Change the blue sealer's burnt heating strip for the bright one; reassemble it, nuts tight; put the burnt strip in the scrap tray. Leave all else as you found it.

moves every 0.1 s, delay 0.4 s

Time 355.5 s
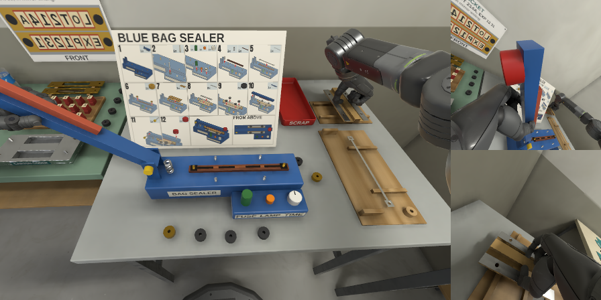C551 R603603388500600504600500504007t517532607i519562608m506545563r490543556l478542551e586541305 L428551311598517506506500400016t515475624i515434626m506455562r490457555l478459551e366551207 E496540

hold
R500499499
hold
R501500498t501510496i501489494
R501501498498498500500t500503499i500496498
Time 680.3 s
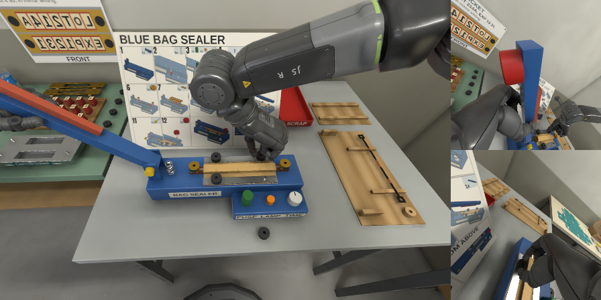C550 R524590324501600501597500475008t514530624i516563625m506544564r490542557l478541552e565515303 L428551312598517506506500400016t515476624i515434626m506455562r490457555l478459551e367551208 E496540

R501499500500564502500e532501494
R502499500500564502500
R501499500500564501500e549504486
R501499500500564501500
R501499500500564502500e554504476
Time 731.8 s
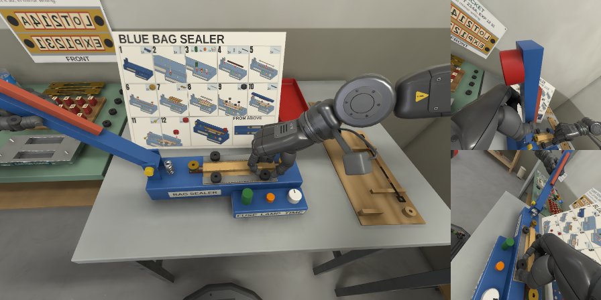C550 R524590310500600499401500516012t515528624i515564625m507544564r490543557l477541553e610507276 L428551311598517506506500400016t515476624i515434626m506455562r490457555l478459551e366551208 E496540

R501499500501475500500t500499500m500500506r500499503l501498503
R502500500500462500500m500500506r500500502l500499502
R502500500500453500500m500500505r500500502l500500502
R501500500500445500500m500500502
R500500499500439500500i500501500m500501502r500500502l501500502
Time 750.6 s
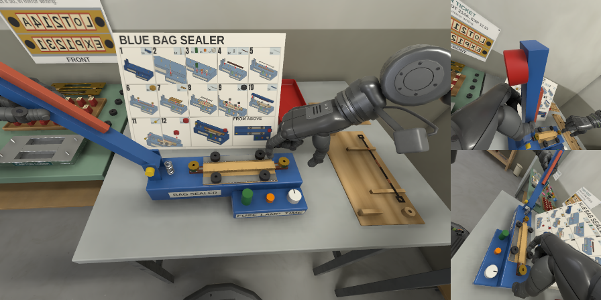C550 R539581314500600501402500519045t515504622i515586620m507543574r490540566l478539559e626524267 L435546311594532507507500400016t515476624i515434626m506455562r490457555l478459551e366550211 E496540

R554499512499494500500t501511500i500495500 L538489502499499519500
R554499512499494499500t501507500i501495500 L538493502499499518500e521474556
R553499512500494499500t501505500i501497500 L539496502499500518500e525469552
R552499512500494499500t500500499i500499500 L539499501499500519500e531468550
R552501512500494499500t500498498i501496498m500500499 L539501501499500519500
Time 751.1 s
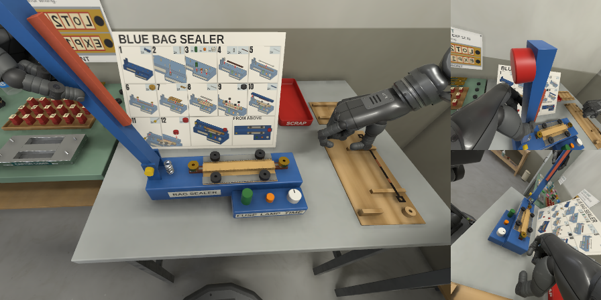C550 R569581322500600500400500507016t517524607i517566608m507543574r490540566l478539559e634538257 L454537312576565506507500400016t515476624i515434626m506455562r490457555l478459551e368545242 E496540

R549511512500494499500t500498500i500499500m499500500 L538505501499500519500
R543523510500494499500t500501500i500499500 L537508501498500518500
R528535506500494499500t500504499i500497499m500500499r500500499l501500499 L536511501499500518500
R514542503500494499500t500502500i499500500m500500501r500500501l501500501 L535513501499500519500
R504538500500494499500t500501500i500499500 L533516500499500519500e550474525
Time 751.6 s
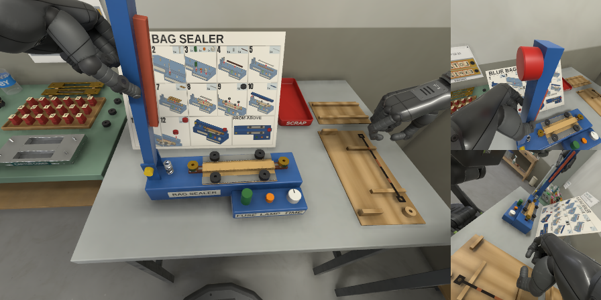C550 R594581328500600500400500498009t517529606i518563608m507543574r490540566l478539559e634539257 L472538313553585504508500400016t515476624i515434626m506455562r490457555l478459551e380532263 E496540

R500529499501494499500t500501501i500502501l500500501 L531518500499500518500e551478521
R498518499 L529521500499500518500e550484519
R498511499 L528524500499500518500e553488517
L526526500499500518500e553491514
R499500499500500500500 L524528500499500518500e552490509
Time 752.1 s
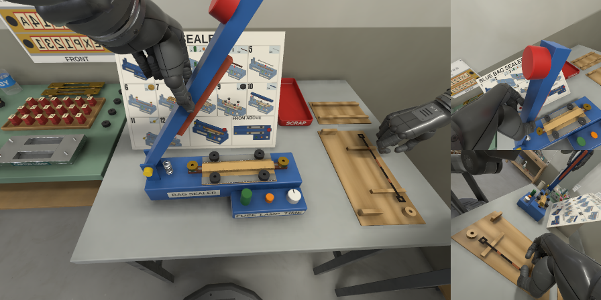C550 R607600331500600499401500486006t517531606i518561608m506543574r490540566l479539560e632543263 L491546315518598501508500400016t516476624i515434626m506455562r490457555l478459551e409515283 E496540

L521530500499500518500e552487503
R499498499 L518531500499500519500t501485496e552494503
L515533500499500519500e550508507
L513534500499500518500e546518509
L510533499499500517500e540521508
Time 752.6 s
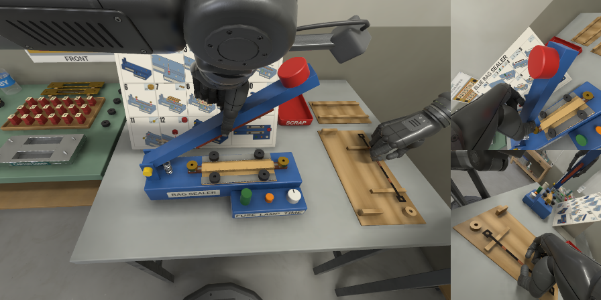C550 R607605331500600500401500484006t517532606i518562608m506543575r490540567l479539560e631543264 L503561316485599498508500400016t516476624i515434626m506455562r490457555l478459551e436509289 E496540

L507531499500501516500e535528509
L504524499500501513500e526530509
L502519499500500510500
L501510499
L500502498500500501500
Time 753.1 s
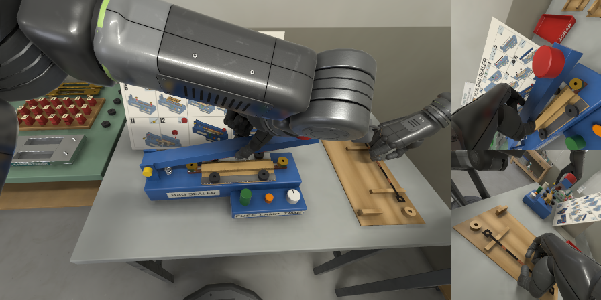C550 R607605331500600500401500484006t517532606i518562608m506543575r490540567l479539560e631543264 L509579316453588496508499400016t515476624i515434626m506455562r490457555l478459551e458518293 E496540

hold
hold
hold
hold
R498498499
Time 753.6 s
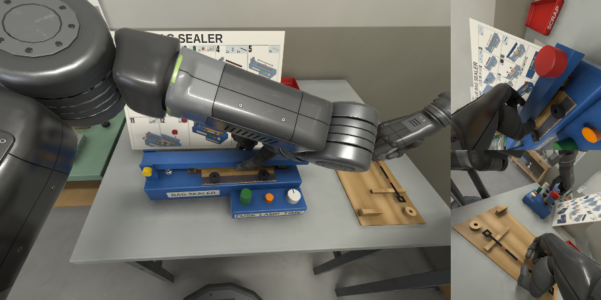C550 R607605331500600500401500484006t517532606i518562608m506543575r490540567l479539560e631543263 L510585316443582496508500400016t515475624i515434626m506455562r490457555l478459551e463523295 E496540

hold
R498498499
hold
hold
hold
L499499499t500492498i501508498
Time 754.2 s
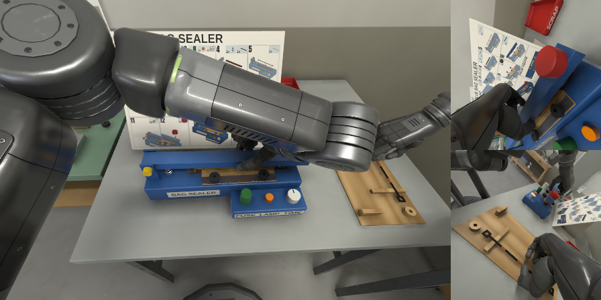C550 R607605331500600500401500484006t517532606i518562608m506543575r490540567l479539560e631543264 L510585316443582496507500400016t515475624i515434626m506455562r490457555l478459551e463523295 E496540

Lt499500500i500501500
Lt500501500i500499500
Lt500501500i500498500
Lt500502500i500498500
Lt500503500i500498500
Lt500508500i500491499m500501504r500502504l500501501
L500497499t500512500i500487499m500502507r500501503l500502505
L501487499t500509500m500502508r500502507l500501504
L501475499t500504500m500500506r500501504l501501506
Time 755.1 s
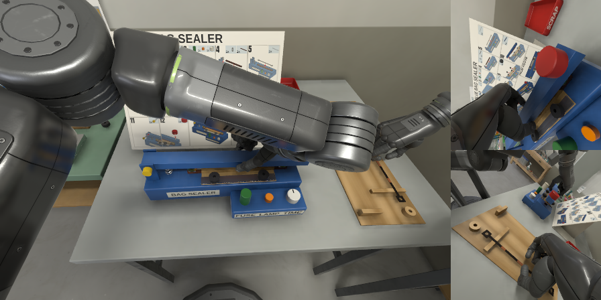C550 R607605331500600500401500484006t517532606i518562608m506543575r490540567l479539560e631543264 L510585316443582496507500400020t515478624i515431626m506455562r490457555l478459551e462523295 E496540

L491463497500500498500m500499505
L477458494500500495500r500500502l501501504e472475494
L459464490501500493500m500500502r500500502l500500502e453461486
L446475487501500492500r500500502e443452475
L439482486500499492500r500500502e438450464
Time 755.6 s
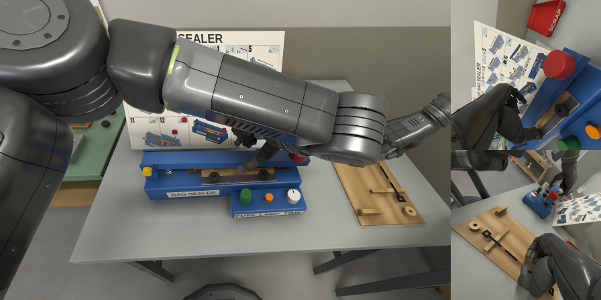C550 R606605331500600500401500484006t517532606i518562608m506543575r490540567l479539560e631543264 L510578316443582496507500400037t515489624i515418625m506457571r490459562l479461556e460519294 E496540

L439485486500499492500e435467465
L439486486500500492500e429488470
L439486486500500492500r500500501e425503471
L439485486500500491500e425512466
L441486486500500492500e429518461
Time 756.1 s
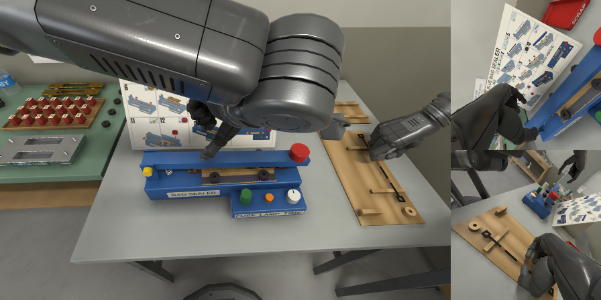C550 R607605331500600500401500484006t517532606i518562608m506543575r490540567l479539560e631543264 L487564310454589497508500400037t515489624i514418625m506456574r490460565l479461559e431498280 E496540

L448487488500499492500
L458489490500499492500
L476494494
L491497498500500499500
hold
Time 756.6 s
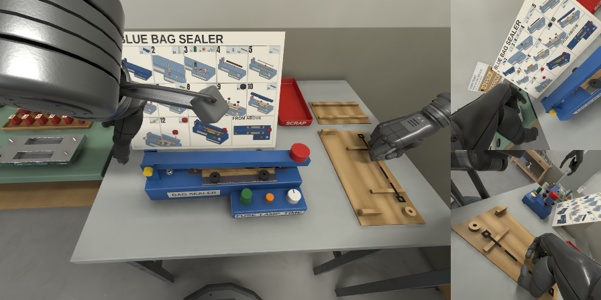C550 R607605331500600500401500484006t517532606i518562608m506543575r490540567l479539560e632543264 L457558303469595498507500400037t515489624i514418625m506456574r490460566l479461559e393505261 E496540

hold
hold
hold
L497500499
L496500499
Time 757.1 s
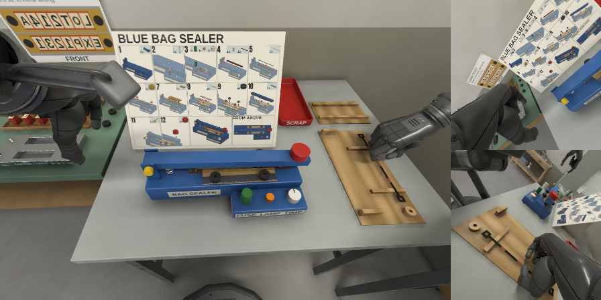C550 R607605331500600500401500484006t517532606i518562608m506543575r490540567l479539560e631543264 L449556301474597498507500400037t515489624i514418625m506456574r490460566l479461559e386509256 E496540

hold
hold
hold
R499504499
R498509498500501500500
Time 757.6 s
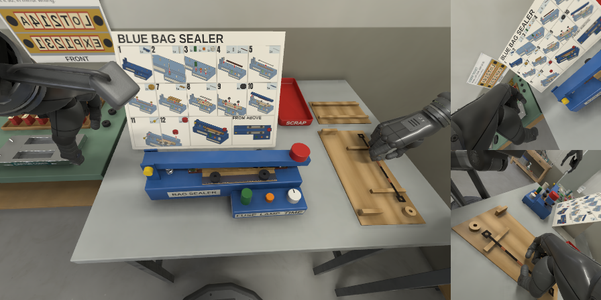C550 R607605331500600500401500484006t517532606i518562608m506543575r490540567l479539560e632543264 L448556301474597498508500400037t515489624i514418625m506456574r490460566l479461559e386509255 E496540

R498511498
R499510498500501500500
hold
R499501499
hold
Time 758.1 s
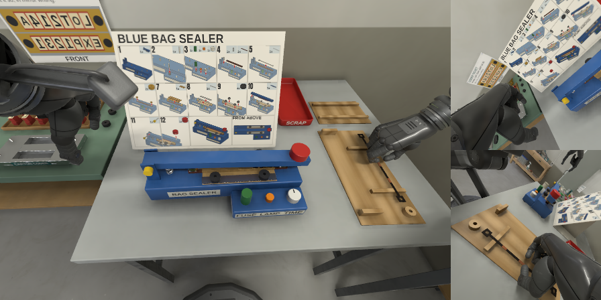C550 R607607331500600500401500485006t517532606i518562608m506543575r490540567l479539560e632544264 L448556301474597498508500400037t515489624i514418625m506456574r490460566l479461559e386509255 E496540

hold
Rt500505500i500495500
hold
Ri500495500
Ri501495500
Ri501495500
Rt500501500i501495500
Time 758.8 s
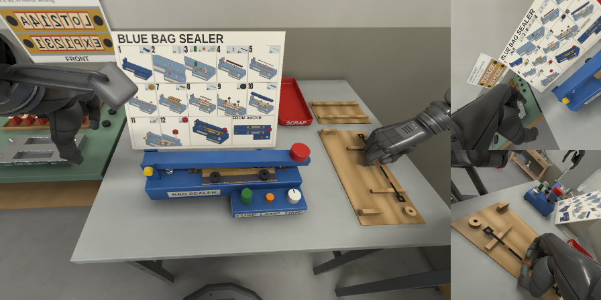C550 R607610331500600500401500485005t517533606i518562608m506543575r490540567l479539560e632545264 L448556301474597498508500400037t515489624i514418625m506456574r490460566l479461559e386509255 E496540

Rt500502500i500496499
Rt500499500i500499499
Rt500501498i500497498m500500499r500500499l500500499
Rt501502498m500500497r500500497l500500498
Rt501504498i501496498l501500497
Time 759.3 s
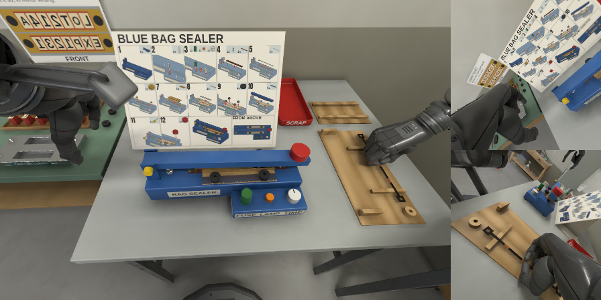C550 R607610331500600500401500485000t517537607i519553608m506543575r490540567l479539560e632545264 L448556301474597498508500400037t515489624i514418625m506456574r490460566l479461559e386509255 E496540

Rm500500497r500500497
Rt500503499m500500497r500500497l501501498
Ri500497499m500500497l500501498
Rm500500497r499501498
Rm500501498r499501498l500501499
hold
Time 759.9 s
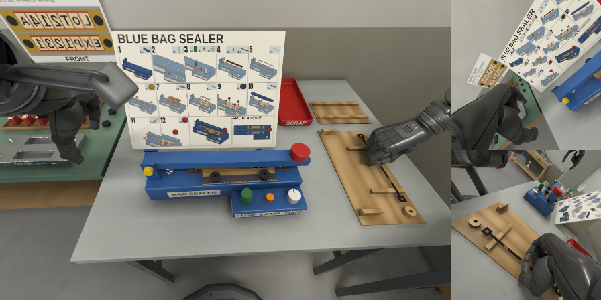C550 R607610331500600500401500485000t518538605i520552607m506543571r491540563l479539557e632545264 L448556301474597498508500400037t515489624i514418625m506456574r490460566l479461559e386509255 E496540

hold
R500493499
R500486499
R499477500
R498473499
R499474499
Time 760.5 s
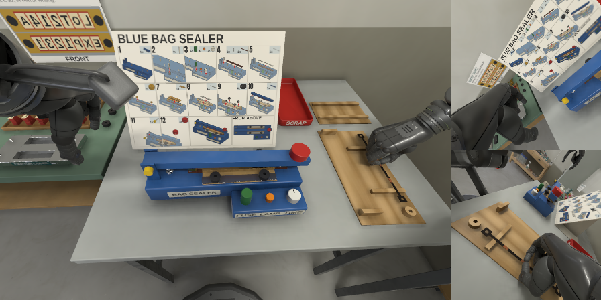C550 R607610331500600500401500485000t518538606i519552608m506544567r490541560l479540555e632545264 L448556301474597498508500400037t515489624i514418625m506456574r490460566l479461559e386509255 E496540

R499479499
R499487500
hold
hold
hold
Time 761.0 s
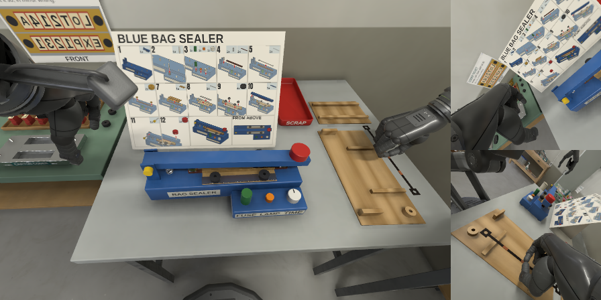C550 R607599331500600500401500485000t518538606i519552608m506544567r490541560l479541555e632542263 L448556301474597498508500400037t515489624i514418625m506456574r490460566l479461559e386509255 E496540

hold
B504499501
B515498503
B531496507
B543495510
B547494511
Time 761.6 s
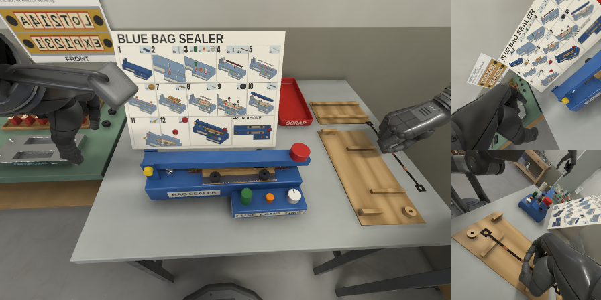C550 R607597331500600500401500485000t518538606i519552608m506544567r490541560l479541555e632542263 L448556301474597498508500400037t515489624i514418625m506456574r490460566l479461559e386509256 E496540

B542495509
R500497496 B530496506
B513499503
R499495493
hold
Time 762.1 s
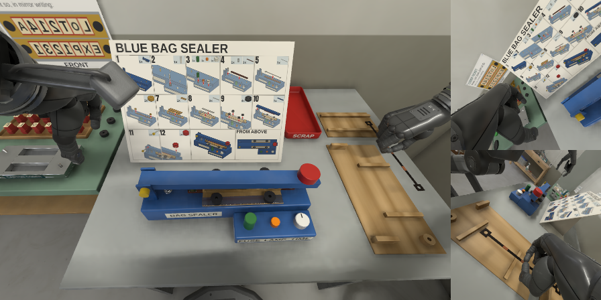C550 R607597332500600499401500485000t518538606i519552608m506544567r490541560l479541555e632542263 L448556302474597497508499400037t515489624i514418625m506456574r490460566l479461559e386510255 E496540

hold
hold
hold
hold
hold
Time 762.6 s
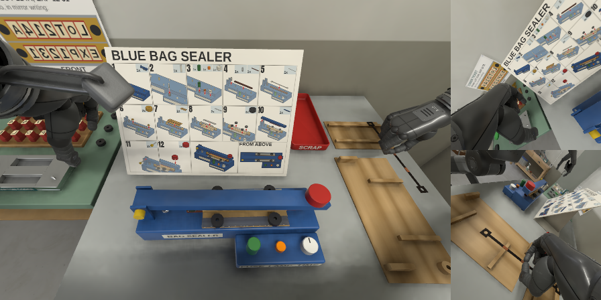C550 R607596331500600500401500485000t518538606i519552608m506544567r490541560l479541555e633542262 L448555301474597499508501400037t515489624i514418625m506456574r490460566l479461559e386509255 E496540

hold
hold
hold
R493499506
R486500513
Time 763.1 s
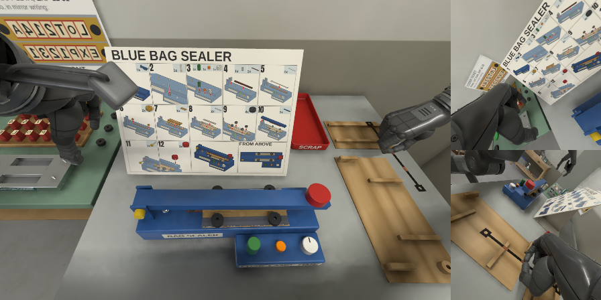C550 R607597331500600500401500485000t518538606i519552608m506544567r490541560l479541555e632542263 L448556301474597498508500400037t515489624i514418625m506456574r490460566l479461559e386509255 E496540

R477500521
R471501528500501500500
R467501533
R465502535501501500500
R464501535
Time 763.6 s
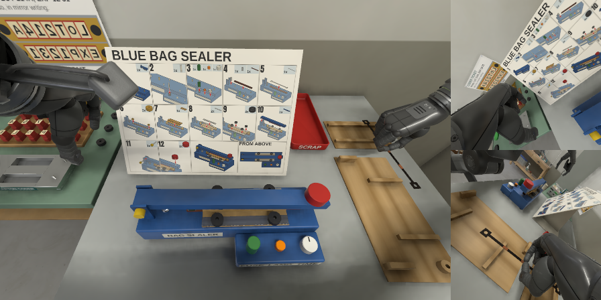C550 R603597335500600500401500485000t518538606i519552608m506544567r490541560l479541555e629541268 L448556301474597498508500400037t515489624i514418625m506456574r490460566l479461559e386510255 E496540

R464501535501502500500
R464502535
R464502536
R464502535501501500500
R466501533501502500500
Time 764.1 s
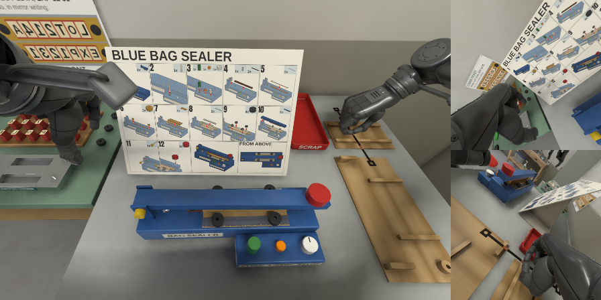C550 R585599352500600500401500486000t518538606i519552608m506544567r490541560l479541555e616540286 L448556301474597498508500400037t515489624i514418625m506456574r490460566l479461559e386509255 E496540

R473501527
R480502520
R489505510
R496506503
hold
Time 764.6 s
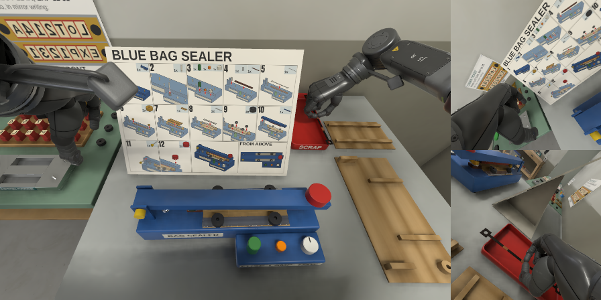C550 R567600370500600500401500489000t518538606i519552608m506544567r490541560l479541555e595544302 L448556301474597498508500400037t515489624i514418625m506456574r490460566l479461559e386509255 E496540

hold
hold
R500499498
hold
hold
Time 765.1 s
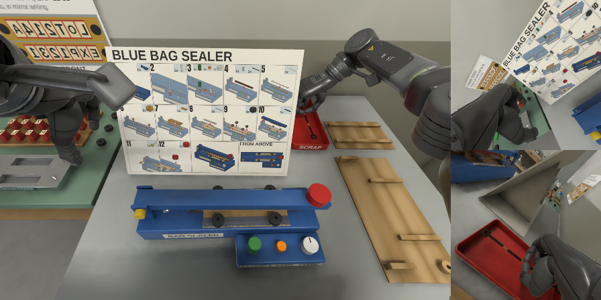C550 R563603375500600500401500489000t518538606i519552608m506544567r490541560l479541555e589547305 L448556301474597498508500400037t515489624i514418625m506456574r490460566l479461559e386509255 E496540

hold
R498506501500502499500
R497514504500503499500
R498518503
R500517501
R500510499
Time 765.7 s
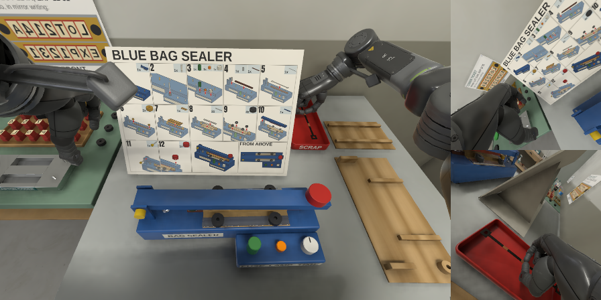C550 R563603375500600500401500490000t518538606i519552608m506544567r490541560l479541555e589547305 L448556301474597498508500400037t515489624i514418625m506456574r490460566l479461559e386509255 E496540

hold
hold
hold
Rt500502499
Rt500501500i500499500
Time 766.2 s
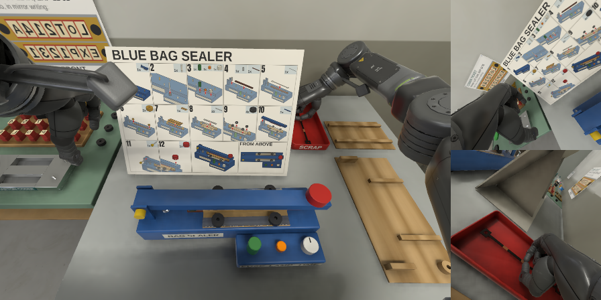C550 R563611376501600500400501492000t518538606i519552608m506544567r490541560l479541555e586552306 L448556301474597498508500400037t515489624i514418625m506456574r490460566l479461559e386509255 E496540

Rt500499500i500501500
Rt500498500i500502500
Ri500503500
Rt500497500i499503500
Rt500494500i499508500m500500502r500500502l500500501
Rt500492500i499510500m500499503l500500502
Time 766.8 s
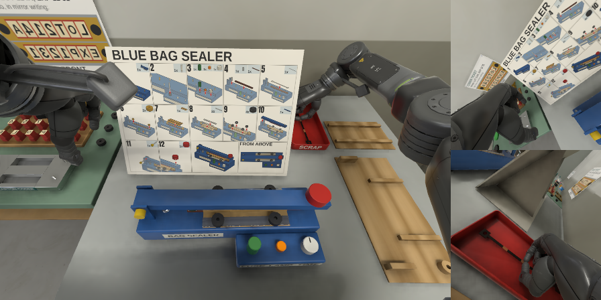C550 R563611376501600500400501492000t518537606i519552608m506544567r490541560l479541555e586552306 L448556301474597498508500400037t515489624i514418625m506456574r490460566l479461559e386509255 E496540

Rt500495500i499508500m500499505r500500503
Rl500500502
Rm500500503r500500502
Rr500500502l500500502
R500499498500501500500
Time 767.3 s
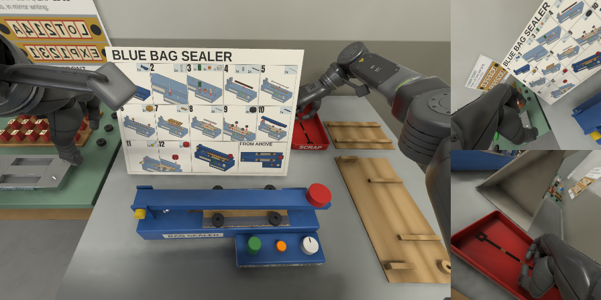C550 R563611376501600500400501492008t517529606i518562608m506544570r490541562l478540556e586552306 L448556301474597498508500400037t515489624i514418625m506456574r490460566l479461559e386509255 E496540

Rm500500501l500499501
Rr500499501
R499498499
Rl501499501
hold
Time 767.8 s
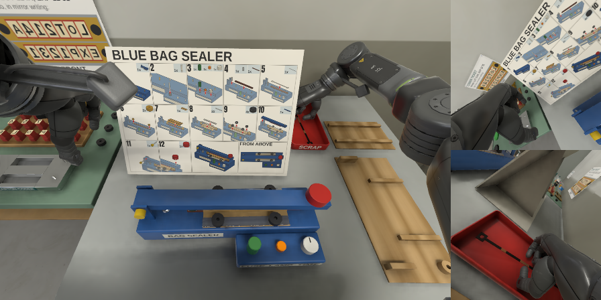C550 R563611376501600500400501493010t518529606i518564608m506543573r490541565l478540559e587552306 L448556301474597498508500400037t515489624i514418625m506456574r490460566l479461559e386509255 E496540

R500497499
R500491499
R500482499
R500471498
R499462498
R499455498
R500452498
R500456498
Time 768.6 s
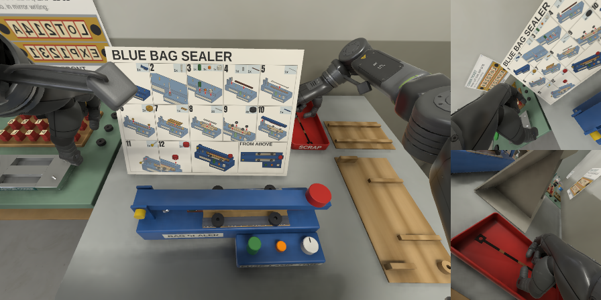C550 R563606376501600500400501493010t518529606i518564608m506543574r490540566l479539560e588548305 L448556301474597498508500400037t515489624i514418625m506456574r490460566l479461559e386509255 E496540

R499464499
R499479499
R500492498
R500499498
hold
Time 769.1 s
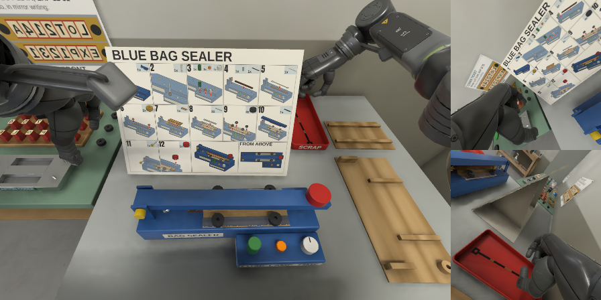C550 R563584376501600500400501493010t518529606i518564608m506543574r490540566l479539560e585538305 L448556301474597498508500400037t515489624i514418625m506456574r490460566l479461559e386509255 E496540

R501498497t500497501i500503500
R506495491t499492502i499509500e514492494
R513492483500500501500t497487502i498514500e529486485
R519490475t497484508i498516508e539485478
R522489471t498487511i498513512e540487475
